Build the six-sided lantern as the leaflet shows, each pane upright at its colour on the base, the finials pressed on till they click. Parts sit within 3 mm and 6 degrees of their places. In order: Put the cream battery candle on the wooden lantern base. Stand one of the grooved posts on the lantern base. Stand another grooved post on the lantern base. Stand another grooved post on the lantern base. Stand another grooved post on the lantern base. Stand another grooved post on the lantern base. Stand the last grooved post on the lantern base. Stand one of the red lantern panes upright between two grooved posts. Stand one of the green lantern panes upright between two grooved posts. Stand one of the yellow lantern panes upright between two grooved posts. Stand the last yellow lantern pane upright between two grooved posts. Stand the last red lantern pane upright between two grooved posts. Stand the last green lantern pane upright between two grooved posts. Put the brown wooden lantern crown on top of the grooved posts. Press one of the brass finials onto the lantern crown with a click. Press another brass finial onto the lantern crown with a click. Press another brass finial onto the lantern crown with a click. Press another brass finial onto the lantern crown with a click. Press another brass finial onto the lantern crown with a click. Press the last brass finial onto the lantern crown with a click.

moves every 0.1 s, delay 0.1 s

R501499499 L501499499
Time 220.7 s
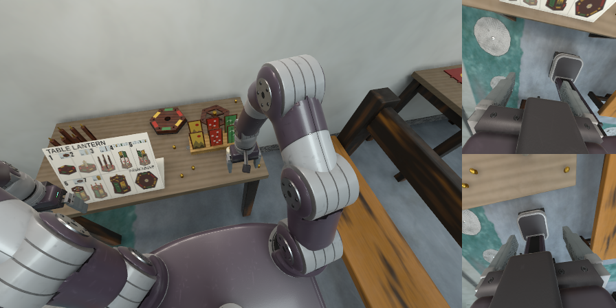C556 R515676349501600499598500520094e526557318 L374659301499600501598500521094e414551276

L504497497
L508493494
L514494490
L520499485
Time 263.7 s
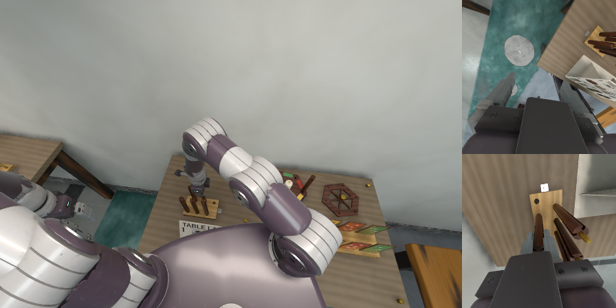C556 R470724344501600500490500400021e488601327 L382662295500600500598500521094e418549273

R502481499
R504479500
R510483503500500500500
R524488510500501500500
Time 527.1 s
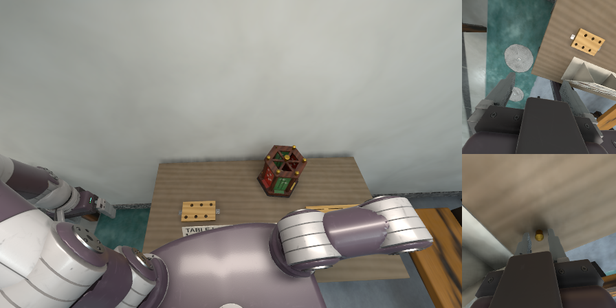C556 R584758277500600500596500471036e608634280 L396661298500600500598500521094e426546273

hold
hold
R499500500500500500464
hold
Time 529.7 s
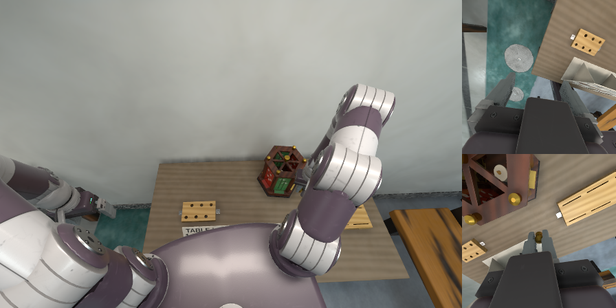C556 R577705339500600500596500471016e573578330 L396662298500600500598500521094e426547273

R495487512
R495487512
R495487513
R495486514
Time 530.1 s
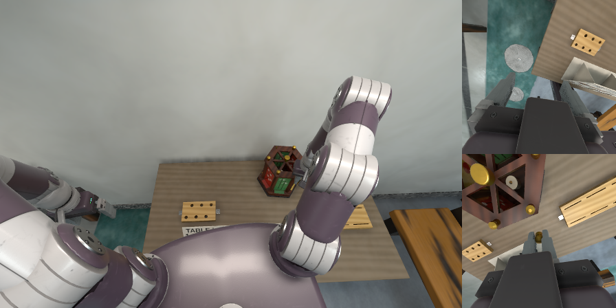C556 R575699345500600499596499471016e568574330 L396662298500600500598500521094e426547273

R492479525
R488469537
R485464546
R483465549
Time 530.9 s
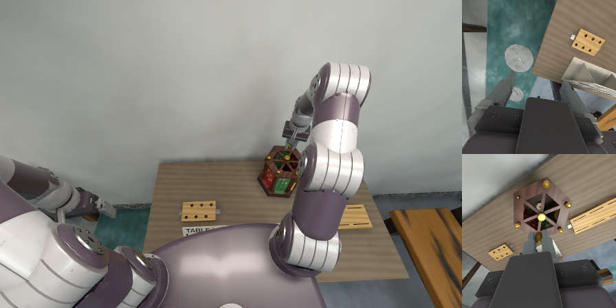C556 R565678379501600499596499471016e556569333 L396662298500600500598500521094e426547273

R488528540
R493545526
R497545512
R499533503
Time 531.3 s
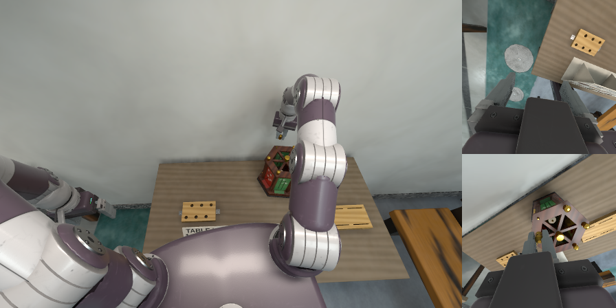C556 R560688396500600499596499471016e553585344 L396662298500600500598500521094e426546272

R500518499
hold
hold
hold
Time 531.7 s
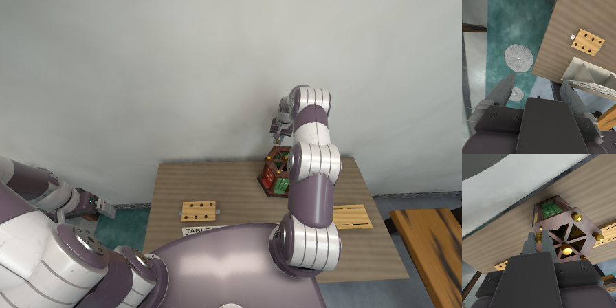C556 R560697397500600500596500471016e553592346 L396661298500600500598500521094e426546273

hold
hold
hold
hold
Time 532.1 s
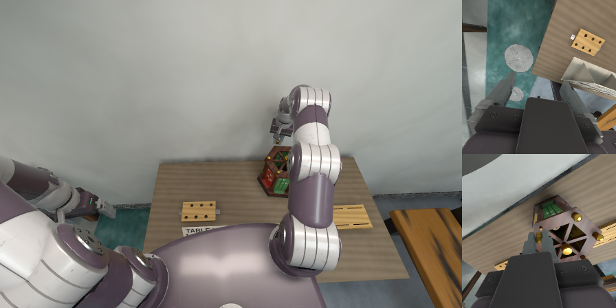C556 R560698397500600500596500471016e553592346 L396662298500600500598500521094e426546273

hold
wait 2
R501508497
R502516495
R502515496
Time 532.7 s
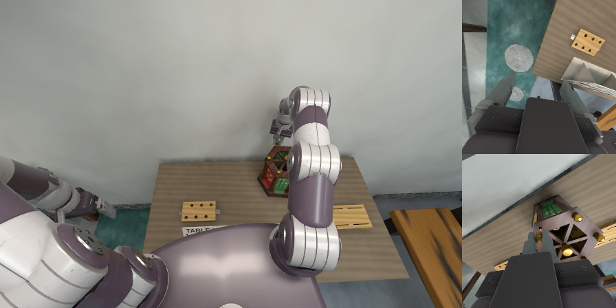C556 R560700396500600499596500471016e553593347 L396662298500600500598500521094e426546273

R502508498
R501505500
R500503500
R500503499
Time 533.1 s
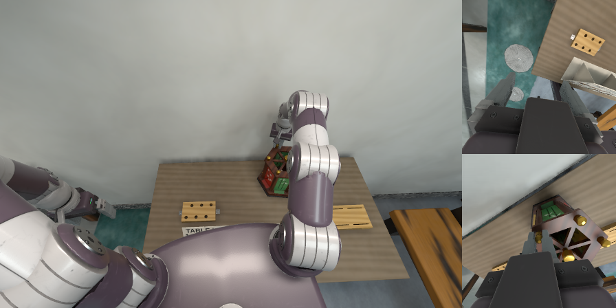C556 R561704396500600500596500471016e553597347 L396662298500600500598500521094e426546273

R500503499
R500502499
hold
hold
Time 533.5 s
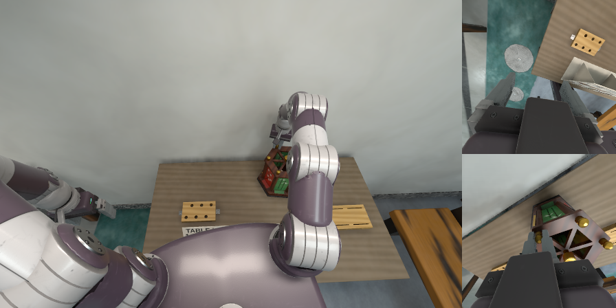C556 R561706396500600500596500471016e553598348 L396662298500600500598500521094e426546273

hold
hold
hold
R500498498
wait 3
R500502498
R500504499
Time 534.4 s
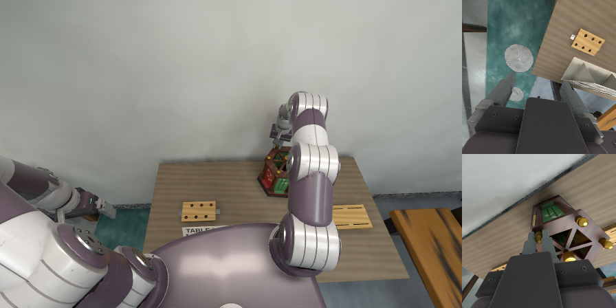C556 R561705396500600500596500471016e553598348 L396662298500600500598500521094e426546273

hold
hold
hold
R500503498
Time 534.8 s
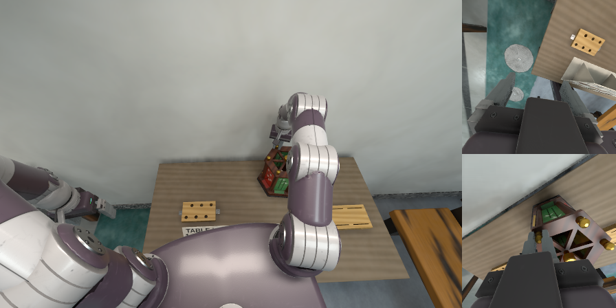C556 R561706396500600500596500471016e553599348 L396662298500600500598500521094e426546273

R500505499
R500506498
R500507498
hold
hold
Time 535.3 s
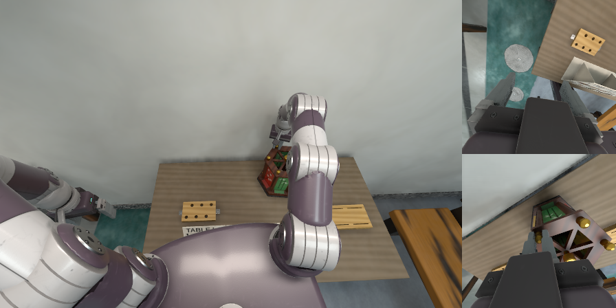C556 R561707397501600501596500471016e554599349 L397662298500600500598500521094e426547274

R501503498
R501501497
R500500498
hold
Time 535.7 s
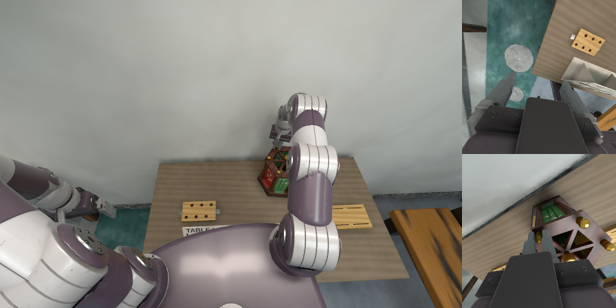C556 R561707396501600500596500471016e554599348 L396662298500600500598500521094e426547273

hold
R500500498500500500515
hold
hold
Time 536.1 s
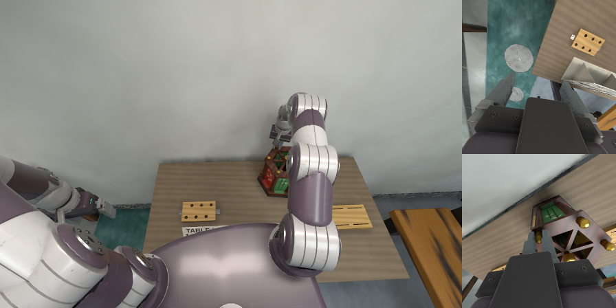C556 R561707396501600500596499471016e553599348 L396662298500600500598500521094e426546273

hold
hold
hold
R500487498500500500540
R499475497500500500540
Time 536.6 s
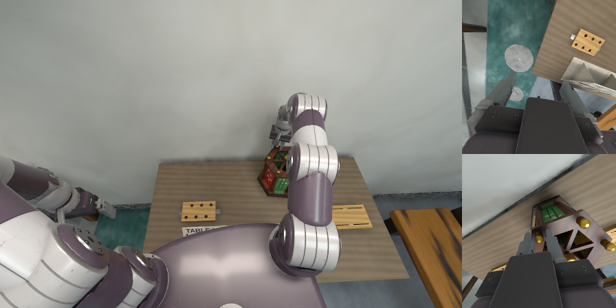C556 R561707396501600500596499471031e553599348 L396662298500600500598500521094e426546273

R496465490500500500534
R494463480
R494471467
R497483456
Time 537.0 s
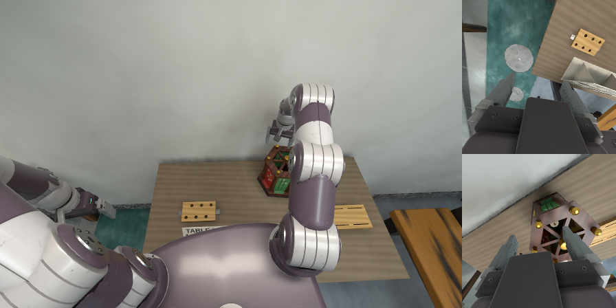C556 R559694392501600500596499471094e552586344 L396662298500600500598500521094e426546272

R505489448
R515490445
R521491445
R524491445
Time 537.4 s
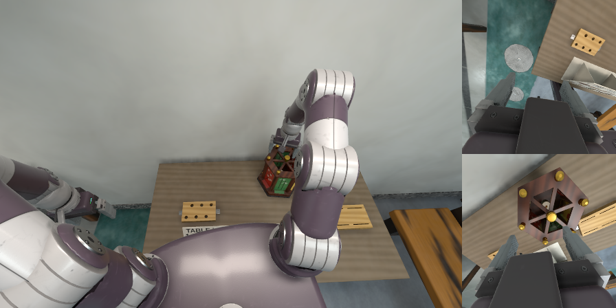C556 R561688372501600501596500471094e554572334 L397662298500600500598500521094e426546273

R526490445
R527490446
R527491446
R527492446
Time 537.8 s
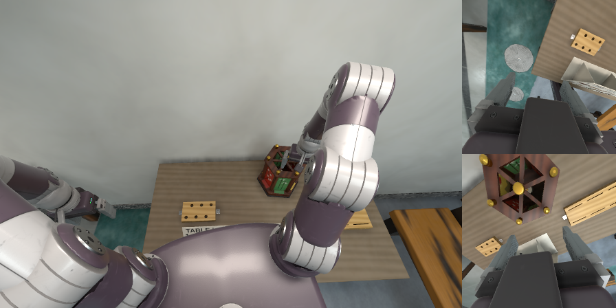C556 R571684350500600501596500471094e561562323 L396662298500600500598500521094e426547273

R527493446
R526496449
R520501460
R514504473
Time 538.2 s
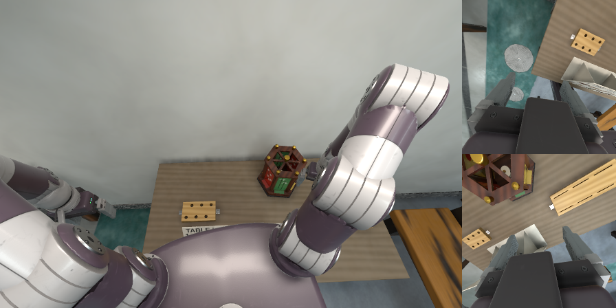C556 R582682329500600501596501471094e570557311 L396662298500600500598500521094e426547273

R507503486
hold
hold
hold
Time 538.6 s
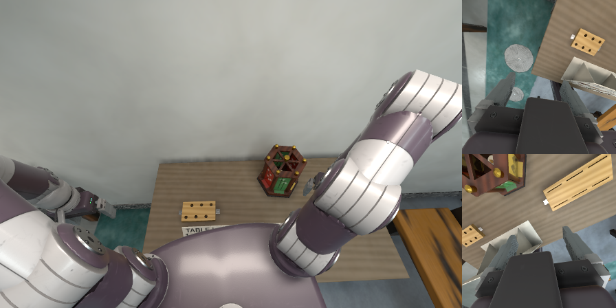C556 R585683322500600500596500471094e573557308 L396661298500600500598500521094e426547273

hold
hold
R501500499
hold
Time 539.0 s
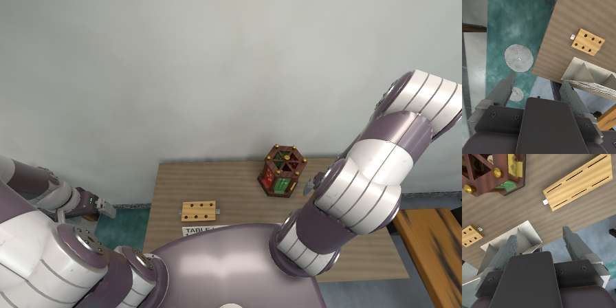C556 R585683322500600500596500471094e573558308 L396662298500600500598500521094e426547273

hold
R500500500
hold
hold
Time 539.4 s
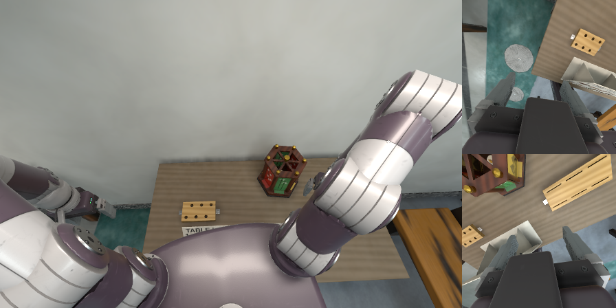C556 R585683322500600500596500471094e573558308 L396662298500600500598500521094e426547273

R500499499
hold
hold
hold
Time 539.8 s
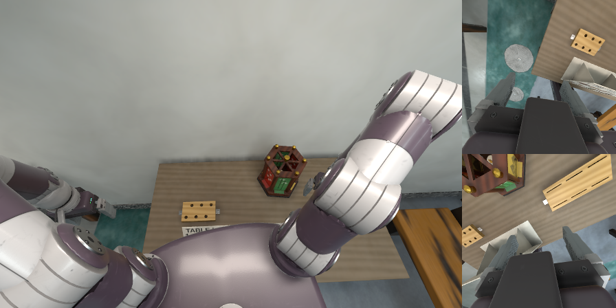C556 R585683322500600500596500471094e573558308 L396662298500600500598500521094e426547273

done
